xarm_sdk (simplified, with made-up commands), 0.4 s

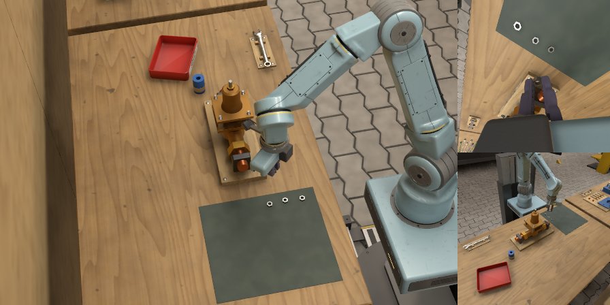R 450 -54 108, -1 -1 -100, 70 71 -2, 12. Base. Camera 693 1013 1480, -8 -64 -77, -98 18 -5
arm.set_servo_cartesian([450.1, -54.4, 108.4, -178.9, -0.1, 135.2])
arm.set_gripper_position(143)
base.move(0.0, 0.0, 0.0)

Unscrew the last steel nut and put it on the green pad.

arm.set_servo_cartesian([410.1, 7.5, 39.6, -179.2, -0.3, 135.2])
arm.set_gripper_position(95)
